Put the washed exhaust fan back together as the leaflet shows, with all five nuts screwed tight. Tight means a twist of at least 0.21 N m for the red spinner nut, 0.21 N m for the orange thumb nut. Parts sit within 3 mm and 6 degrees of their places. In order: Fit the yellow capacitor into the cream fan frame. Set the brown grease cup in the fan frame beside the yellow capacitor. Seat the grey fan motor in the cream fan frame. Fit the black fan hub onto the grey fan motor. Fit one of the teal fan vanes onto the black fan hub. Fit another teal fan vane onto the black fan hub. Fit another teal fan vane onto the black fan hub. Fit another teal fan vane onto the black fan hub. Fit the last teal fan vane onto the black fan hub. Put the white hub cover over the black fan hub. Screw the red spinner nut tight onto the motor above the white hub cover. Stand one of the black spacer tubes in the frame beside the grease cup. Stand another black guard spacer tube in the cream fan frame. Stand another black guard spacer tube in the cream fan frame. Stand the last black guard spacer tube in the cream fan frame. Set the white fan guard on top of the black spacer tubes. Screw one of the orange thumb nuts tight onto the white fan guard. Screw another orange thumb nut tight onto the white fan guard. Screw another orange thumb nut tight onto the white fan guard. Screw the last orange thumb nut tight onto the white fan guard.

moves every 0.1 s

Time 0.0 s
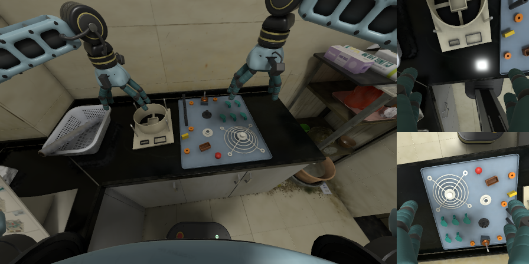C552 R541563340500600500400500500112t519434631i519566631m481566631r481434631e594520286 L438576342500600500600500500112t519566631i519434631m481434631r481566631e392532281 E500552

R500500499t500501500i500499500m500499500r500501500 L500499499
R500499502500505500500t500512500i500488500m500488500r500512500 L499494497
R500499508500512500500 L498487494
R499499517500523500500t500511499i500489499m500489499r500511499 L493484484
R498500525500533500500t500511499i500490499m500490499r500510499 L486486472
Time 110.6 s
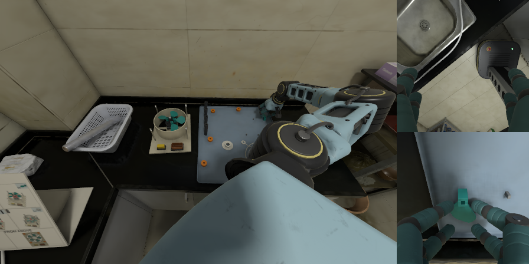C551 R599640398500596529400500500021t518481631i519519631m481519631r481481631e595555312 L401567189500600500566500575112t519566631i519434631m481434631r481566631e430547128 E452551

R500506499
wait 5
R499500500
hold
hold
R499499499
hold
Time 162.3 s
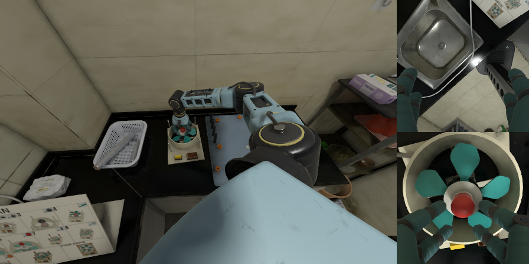C551 R476651373500600500600500495040t518472631i519528631m481523630r481477630e543571344 L401568189500600500566500575112t519566631i519434631m481434631r481566631e431548127 E452551

R503498500500488500500m500506501r500495501
R505497500500476500500
R507495501501459500500
R509495502500446500500
R509497504500438500500e505494501
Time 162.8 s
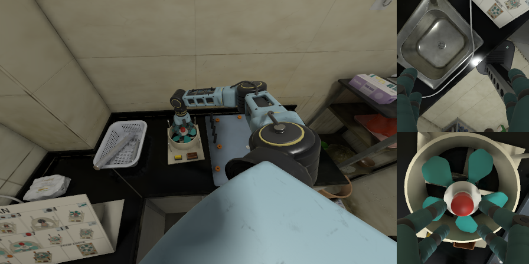C551 R479650374500600500589500546039t518472631i519528631m481527631r481474631e544570344 L401568189500600500566500575112t519566631i519434631m481434631r481566631e431548127 E452551

R509498505500435500500e504495501
R507499507500434500500e502495501
R506499508500433500500
R504499509500433500500
R502499510500433500500
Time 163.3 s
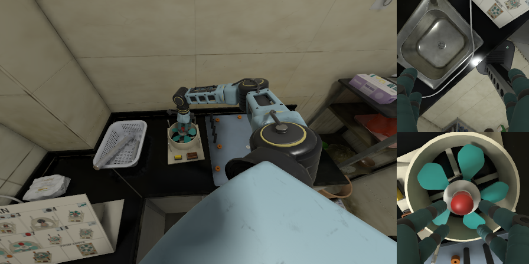C551 R481649377500600500519500598039t518472631i519528631m481527631r481473631e545568345 L401567189500600500566500575112t519566631i519434631m481434631r481566631e430548128 E452551

R499500510500434500500
R498500509500434500500
R496499508500434500500e491498501
R494499507500433500500e489499501
R492499506500433500500e488499501
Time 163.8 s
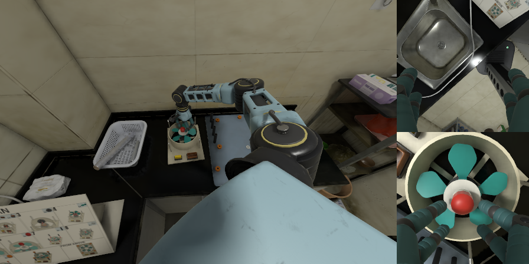C551 R479650381500600500420500560039t518472631i519528631m481527631r481473631e542569345 L401567189500600500566500575112t519566631i519434631m481434631r481566631e430548127 E452551

R492500504500433500500e488500501
R491499502500434500500
R491499500500434500500
R491499498500434501500
R491499496501433501500
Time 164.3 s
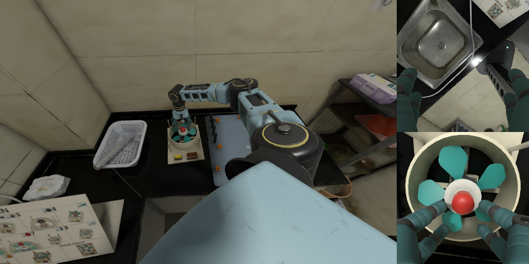C551 R475649382500600499403500474039t518472631i519528631m481527631r481473631e537569345 L401567189500600500566500575112t519566631i519434631m481434631r481566631e430548128 E452551

R492500494501433500500e494498500
R493500492501434500500
R495499491500434500500
R496500490500434500500
R499501490500434500500
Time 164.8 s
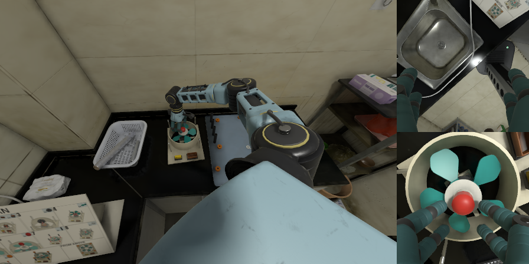C551 R472650379500600500481500402039t518472631i519528631m481527631r481473631e536569345 L401568189500600500566500575112t519566631i519434631m481434631r481566631e431548127 E452551

R500502490500435500500
R502503491500445500500e501498501
R502503493500457500500
R502502496500475500500
R502501498500488500500
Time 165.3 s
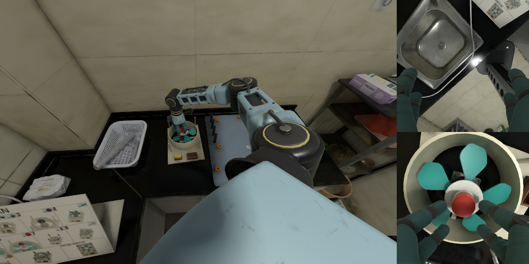C551 R472651376500600500547500412039t518472631i519528631m481527631r481473631e537568345 L401567189500600500566500575112t519566631i519434631m481434631r481566631e431548127 E452551

hold
hold
hold
Rt500507500i500494500m500495501r500505501
Rt500513500i500488500m500489501r500511501
Ri500488500m500488500r500511500
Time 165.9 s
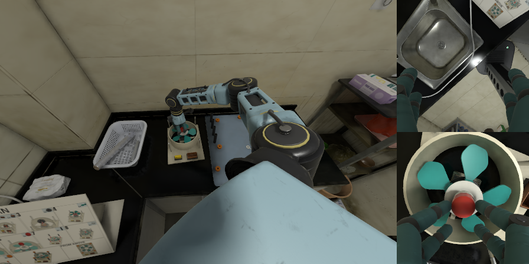C551 R472651376500600500548500412026t518480632i519522632m481521632r481480632e537568345 L401567189500600500566500575112t519566631i519434631m481434631r481566631e431548127 E452551

Rt500504498i500494498m500494498r500506498
Rt500512495i500480492m500484493r500516493
Rt500521490i500468484m500474486r500526486
R500499499500502500500t500524488i500464480m500472483r500528483
R500499500500511500500t500526488i500462479m500479487r500522487
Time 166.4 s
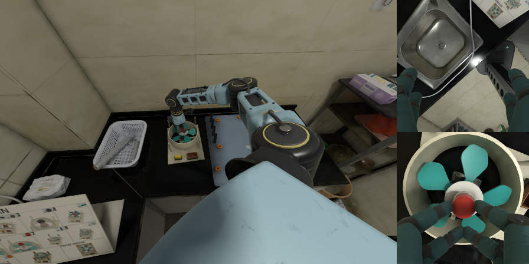C551 R472651376500600500547500412023t518482630i519520631m481505626r481495626e537568345 L401567189500600500566500575112t519566631i519434631m481434631r481566631e430548127 E452551

R499499501500524500500r500521487
R498499505500541500500i500461478
R498499508500555500500
R500499510501563500500e494501500
R502499510501566500500e496500500
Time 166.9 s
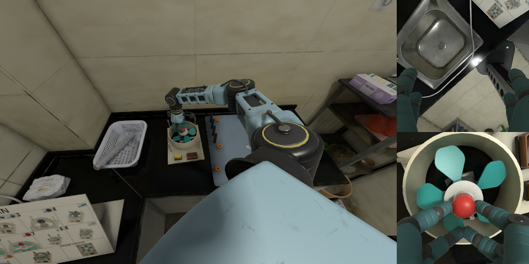C551 R472651379500600500478500402022t518482630i519520631m481506626r481495626e535569345 L401567189500600500566500575112t519566631i519434631m481434631r481566631e430548127 E452551

R504499509501566500500e498499500
R507499509500566500500
R509499507500566500500
R510499506500567500500
R511499504500567500500
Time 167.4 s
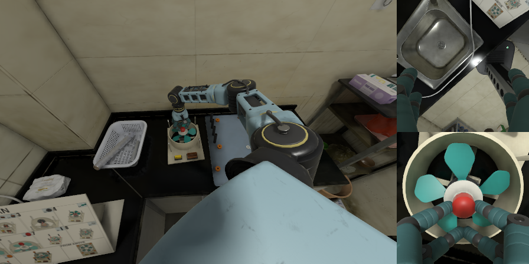C551 R475651382500600500406500467022t518482630i519520631m481506626r481495626e536570345 L401567189500600500566500575112t519566631i519434631m481434631r481566631e431548127 E452551

R512499501500567500500e509498500
R512499499500567500500e511497500
R511499497500567500500e511497500
R510499495500566500500e510499500
R509499493500566500500e511499499
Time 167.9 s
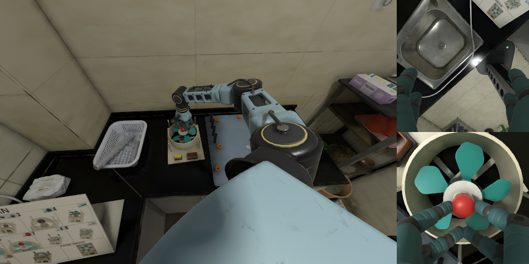C551 R479651381500600500422500562022t518482630i519520631m481506626r481495626e541569345 L401567189500600500566500575112t519566631i519434631m481434631r481566631e431548127 E452551

R508499491500566500500e511499499
R507499490500567500500e510499499
R504499489500567500500e507500499
R502499489500567500500e505500499
R500499489500567500500
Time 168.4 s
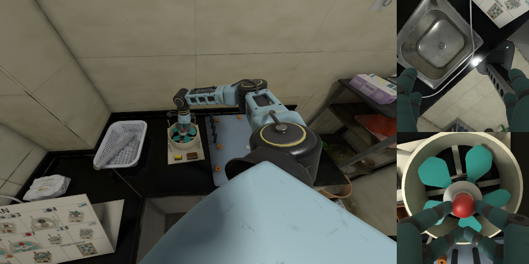C551 R481651377500600500511500599022t518482630i519520631m481506626r481495626e545569345 L401568189500600500566500575112t519566631i519434631m481434631r481566631e431548127 E452551

R498499489500567501500
R496499490500567501500
R494499491500567501500
R491499493500566500500e494502500
R490499495499565500500e491502501
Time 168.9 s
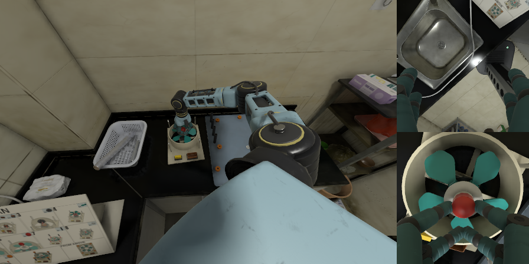C551 R478652374500600500590500543022t518482630i519520631m481506626r481495626e545570344 L401568189500600500566500575112t519566631i519434631m481434631r481566631e431548127 E452551

R491499497500555500500
R495499499500543500500
R498499499500526500500
hold
hold
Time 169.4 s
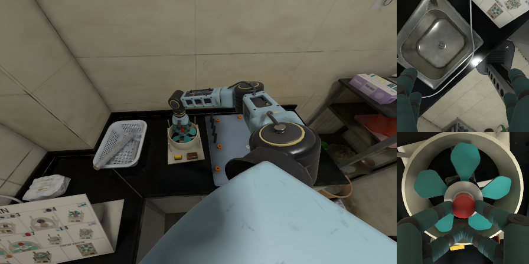C551 R476651373501600500600499495022t518482630i519520631m481506626r481495626e543571344 L401567189500600500566500575112t519566631i519434631m481434631r481566631e431548127 E452551

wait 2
Rt500513495i500479491m500489494r500511494
Rt499500500i500501500m500499500r500500499
R501499500t500498500i500502500m500502500r500498500
Rt500496500i500504500m500504500r500496500
Rt501492500i500508500m500512502r500487502
Rt501492500i500506500m500515503r500484503
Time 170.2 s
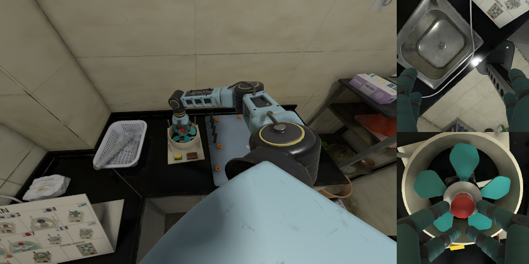C551 R476651373500600500600499495036t518474631i519526631m481513627r481487627e542571344 L401567189500600500566500575112t519566631i519434631m481434631r481566631e430548128 E452551

Rt501496501i500503500m500514504r500485504
Rm500510503r500490503
R501498499500495501500t500501500m500507502r500494502
R503497499500485501500
R505496500500470500500
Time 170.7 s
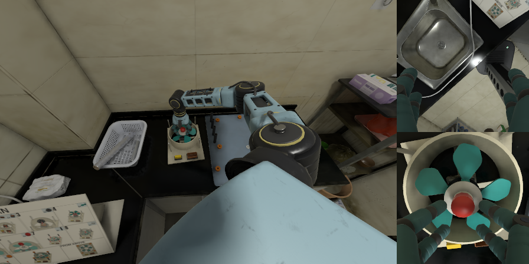C551 R477651373500600500600500506040t519472631i519528631m481526631r481474631e543571344 L401567189500600500566500575112t519566631i519434631m481434631r481566631e430548128 E452551

R508496501501455500500r500498500
R509496502501445500500r500499500
R509497504500440500500e506494500
R508499506500439500500e502494501
R507499507500438500500
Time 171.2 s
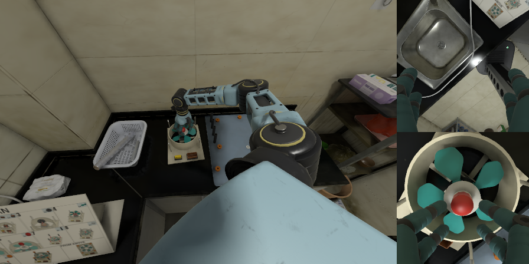C551 R480650375500600500569500572040t519472631i519528631m481527631r481473631e545569345 L401567189500600500566500575112t519566631i519434631m481434631r481566631e430548128 E452551

R506500508500438500500
R504499508500438500500
R502499509500438500500
R500499509500438500500
R498500509500438500500
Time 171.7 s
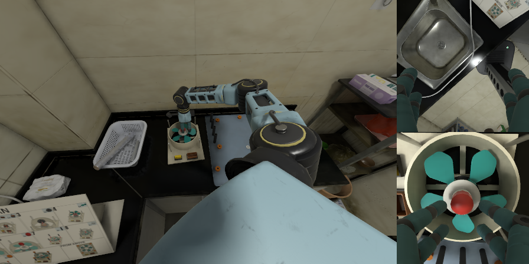C551 R481650379500600500482500598040t519472631i519528631m481527631r481473631e545569345 L401567189500600500566500575112t519566631i519434631m481434631r481566631e430548127 E452551

R496500508500438500500e489498502
R495500507501438500500
R494499506501439500500
R493499504500439500500
R492499503500438500500
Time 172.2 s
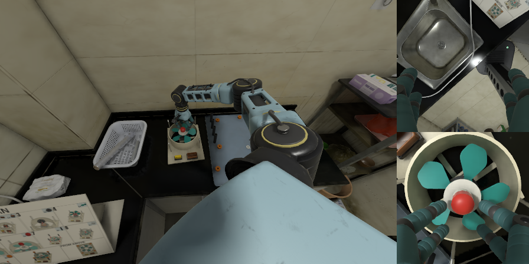C551 R478650382500600500406500535040t519472631i519528631m481527631r481473631e541569345 L401567189500600500566500575112t519566631i519434631m481434631r481566631e430548127 E452551

R491499501500438500500
R491499500500438500500
R492500498500438500500e491499500
R492502496501438500500e491498501
R493503495501444501500
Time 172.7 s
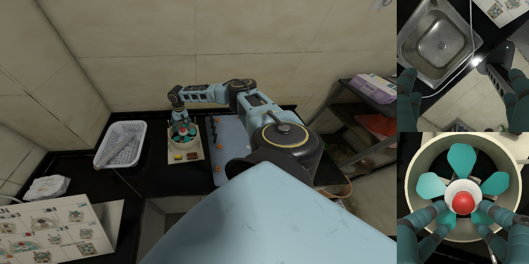C551 R474650382500600500416500445040t519472631i519528631m481527631r481473631e537569345 L401567189500600500566500575112t519566631i519434631m481434631r481566631e431548127 E452551

R495504495500454500500
R497502496500469500500
R499501497500483500500
hold
hold
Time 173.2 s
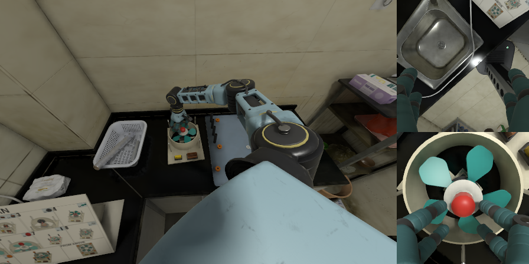C551 R473651380500600500442500419040t519472631i519528631m481527631r481473631e535569345 L401567189500600500566500575112t519566631i519434631m481434631r481566631e431548127 E452551

hold
Rt500506500i500494500m500494500r500506500
Rt500512500i500488500m500488500r500512500
Rt500512500i500488500m500488500r500512500
Rt500503499i500494498m500494498r500506498
Rt500510495i500481492m500484493r500516493
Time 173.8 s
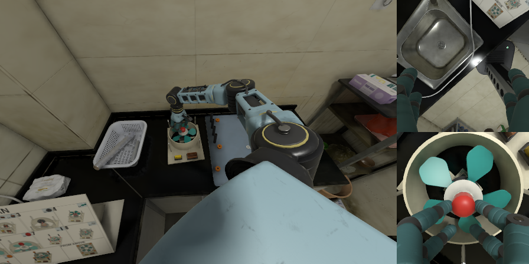C551 R473651380500600500442500419025t519480632i519521632m481516631r481484631e535569345 L401567189500600500566500575112t519566631i519434631m481434631r481566631e431548127 E452551

Rt500519490i500468483m500474485r500526485
R501499500500502500500t500523489i500464480m500472483r500528483
R501498501500512500500t500524489i500463480m500479487r500521487
R502498502500524500500
R505498504500541500500
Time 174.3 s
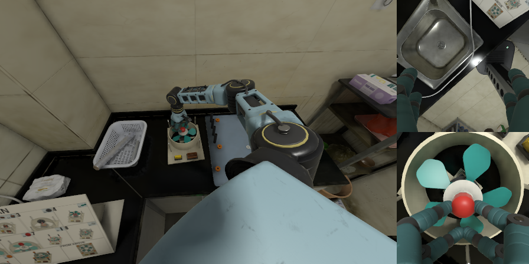C551 R473652381500600500432500427021t519482630i519519631m481505626r481495625e535570345 L401567188500600500566500575112t519566631i519434631m481434631r481566631e431548127 E452551

R508498505500555500500
R511499505500563500500e504498501
R512498503500566500500
R512498500500567500500
R513499498500567500500
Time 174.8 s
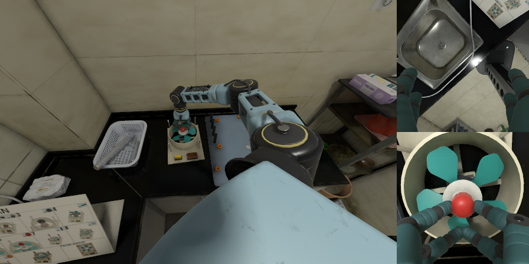C551 R477652383500600500400500509021t519482630i519519631m481505626r481495626e538570345 L401567189500600500566500575112t519566631i519434631m481434631r481566631e431548127 E452551

R511499495500567500500
R511498494500567500500
R509499491499567500500e509497500
R507499490499567500500
R505499489499568500500
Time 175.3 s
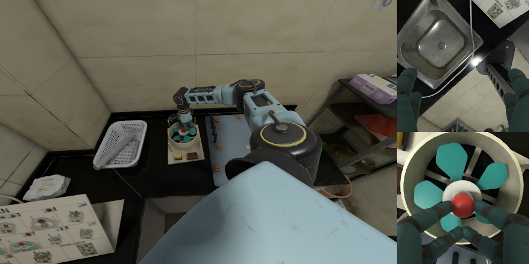C551 R481652380500600500455500589021t519482630i519519631m481505626r481495626e543569345 L401568189500600500566500575112t519566631i519434631m481434631r481566631e431548127 E452551

R503499488500568500500
R500498487500567500500
R498498487500565500500
R497499491500553501500e501499500
R497498494500540501500
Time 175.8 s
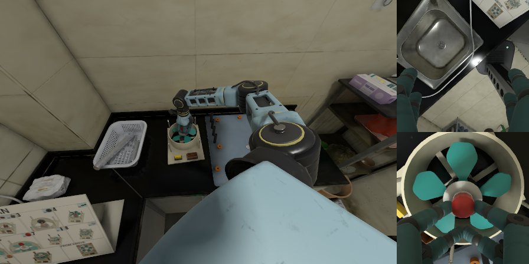C551 R481652375500600500549500587021t518482630i519519631m481505626r481495626e545570344 L401567188500600500566500575112t519566631i519434631m481434631r481566631e431548127 E452551

R498498496500531501500
R498498497500527500500
R498498497500526500500
R497498497500525500500
R498498498500522501500
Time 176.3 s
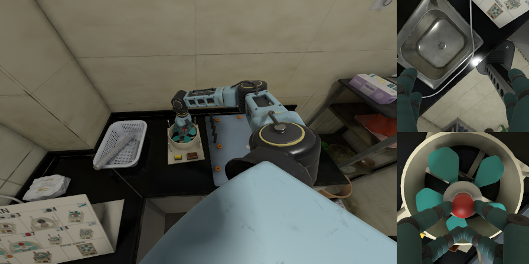C551 R479652374501600500580499559021t518482630i519519631m481505626r481495626e545570344 L401567189500600500566500575112t519566631i519434631m481434631r481566631e431548127 E452551

R499498498500517501500
R500498499500511501500
hold
hold
R501498499500501500500i499463478
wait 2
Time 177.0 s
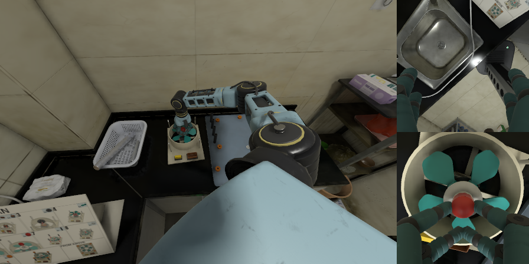C551 R479652374500600500588500547021t518482630i519519631m481505626r481495626e545571344 L401567189500600500566500575112t519566631i519434631m481434631r481566631e431548127 E452551

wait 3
R501497499
hold
Ri499463478
Ri499463478
Ri499463478
Ri499463478
Rt501512496i499480492m500489495r500511495
Rt500501500i500501500m500499500r500499500
Rt500498500i500502500m500502500r500498500
Rt500496500i500504500m500504500r500496500
Rt500493500i500507500m500513502r500488502
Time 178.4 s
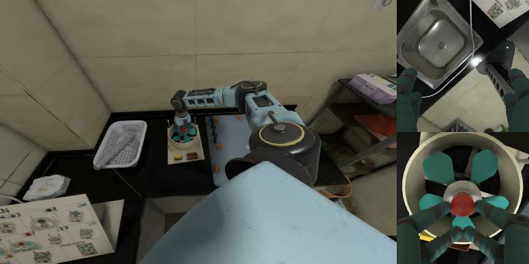C551 R479651374500600500589500546030t518477630i519523631m481508627r481491626e545570344 L401568189500600500566500575112t519566631i519434631m481434631r481566631e431548127 E452551

Rt501492500m500515503r500485503
Rt501495501i500504500m500515504r500486504
Rt501499501i500501500m500510503r500490503
Rm500507502r500494502
Rt500501500r500496501
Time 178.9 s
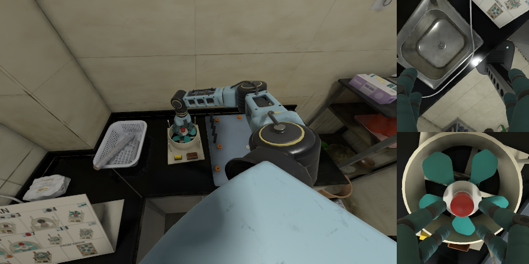C551 R479651374500600500589500546040t519472631i519528631m481526631r481474631e545570344 L401568189500600500566500575112t519566631i519434631m481434631r481566631e430548127 E452551

hold
hold
Rr500499500
hold
R500500499
R500501500
hold
R501500500
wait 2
R501489499
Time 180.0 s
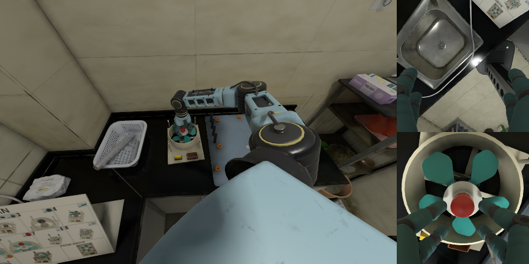C551 R479651374500600500589500546039t519472631i519528631m481527631r481473631e544571344 L401568189500600500566500575112t519566631i519434631m481434631r481566631e431548127 E452551

R501478499
R503464499
R507455498499501500500
R520452497498503499500
R534456495497505499500
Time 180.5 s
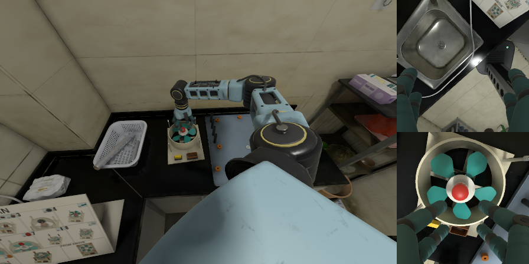C551 R481637373500600500589500545039t518472631i519528631m481527631r481473631e550565345 L401568189500600500566500575112t519566631i519434631m481434631r481566631e431548127 E452551

R552469492496507498500
R563482490495508498500
R565492490495508498500
R559498490495507498500
R546500492496506498500
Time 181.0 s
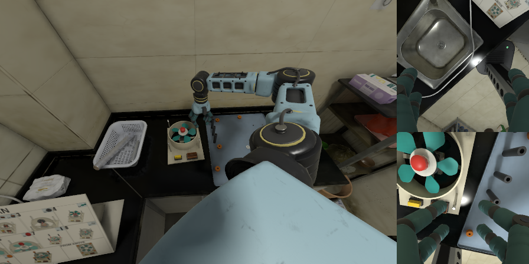C551 R505628370501600494594501535039t518472631i519528631m481527631r481473631e570557338 L401567189500600500566500575112t519566631i519434631m481434631r481566631e430548128 E452551

R533500494497504498500
R519500497498503499500
R509500498
hold
hold
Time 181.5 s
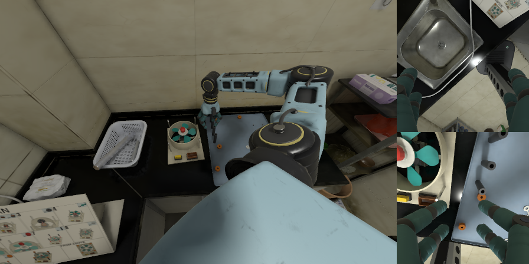C551 R514629368502600491595500531039t518472631i519528631m481527631r481473631e575554335 L401567189500600500566500575112t519566631i519434631m481434631r481566631e430548128 E452551

R501499499
R501500499 L501500499
R501504499e500505500 L501505499e500505500
R501512499e500513500 L501512499e500513500
R500521499e499521500 L501522499e501521500
R500528499e499525501 L500528499e503525499
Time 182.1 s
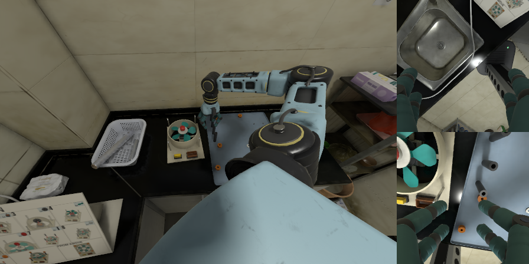C551 R514629368503600491595500531039t518472631i519528631m481527631r481473631e575553335 L401568189500600500566500575112t519566631i519434631m481434631r481566631e430547128 E452551

R500530500e499526501 L500530499e503525499
R501527500e499525500 L501527499e502525499
R501525499e500524500 L501525499e501524500
R501522499e500524500 L501522499e500524500
R501516499e501523499 L501517499e496524502
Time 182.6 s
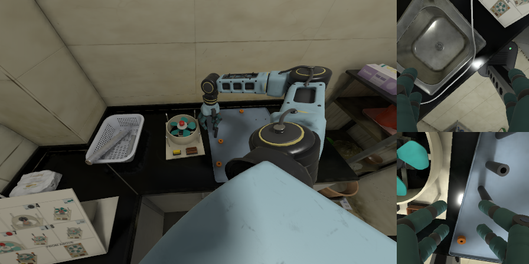C551 R514630368503600491595500531039t518472631i519528631m481527631r481473631e575554335 L401569189500600500566500575112t519566631i519434631m481434631r481566631e431548127 E452551

hold
hold
hold
hold
hold
R507494498500501500500t500501500i500498500m500498500r500502500
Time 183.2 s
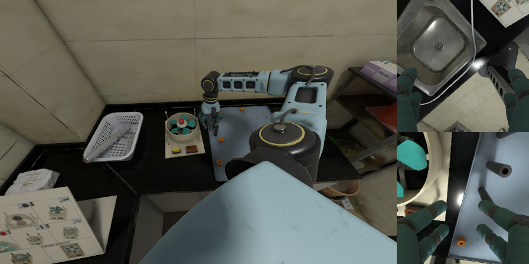C551 R514628368503600491595500531039t518472631i519528631m481527631r481473631e576554335 L401567189500600500566500575112t519566631i519434631m481434631r481566631e430548128 E452551

R516489497499502500500t500508498i500488497m500488497r500512497
R528493496498503499500t500505500i500495500m500496500r500504500
R535504495498504499500t500509498i500487497m500487497r500512497
R528515495498504499500t500499501i500501501m500501501r500499501
R517519497t500499501i500503501m500503501r500497501
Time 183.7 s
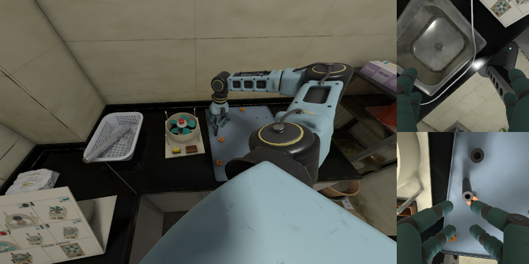C551 R525629367503599489597500526023t519479631i519518630m481518630r481482630e581550330 L401567189500600500566500575112t519566631i519434631m481434631r481566631e430548128 E452551

R507514499t500497501
hold
R500502499
hold
hold
R501505500
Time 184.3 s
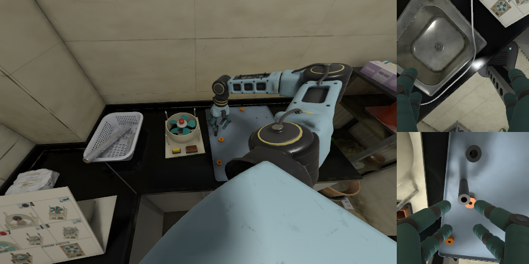C551 R526632367503599488597500525029t519477631i519522631m481522631r481478631e581550330 L401567189500600500566500575112t519566631i519434631m481434631r481566631e430548128 E452551

R502510500
R501515500
R501517500
R500519499
R501519499
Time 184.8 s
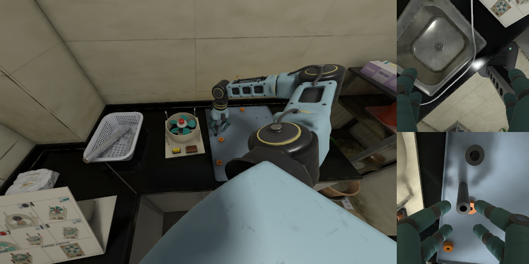C551 R526638367503599488597500526029t518477631i519522631m481522631r481478631e580552332 L401567189500600500566500575112t519566631i519434631m481434631r481566631e430548128 E452551

R501515499
R501511499
hold
hold
hold
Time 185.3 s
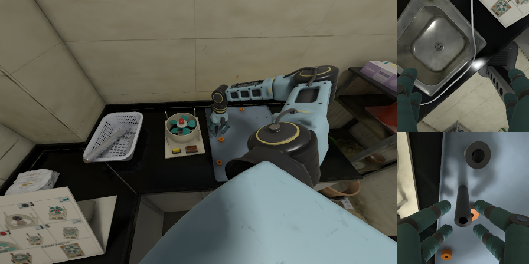C551 R526643367503599488597500526029t519477631i519522631m481522631r481478631e579553332 L401567189500600500566500575112t519566631i519434631m481434631r481566631e430548128 E452551

hold
Rt500505500i500495500m500495500r500505500
hold
Rt500505500i500495500m500495500r500505500
Rt500505500i500495500m500495500r500505500
Rt500505500i500495500m500495500r500505500
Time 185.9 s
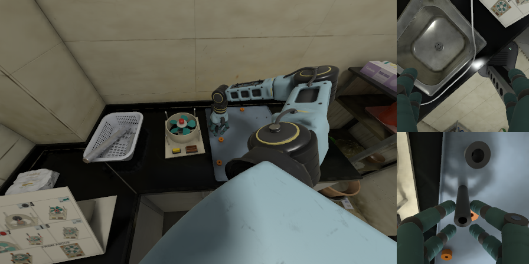C551 R526643367503599488597500526017t518483631i519517631m481516631r481483631e579553332 L401567189500600500566500575112t519566631i519434631m481434631r481566631e430548128 E452551

Rt500505500i500495500m500495500r500505500
Rt500500499i500500499m500495500r500505500
R500500500t500499499i500500499m500495500r500505500
Rm500495500r500505500
Rm500495500r500505500
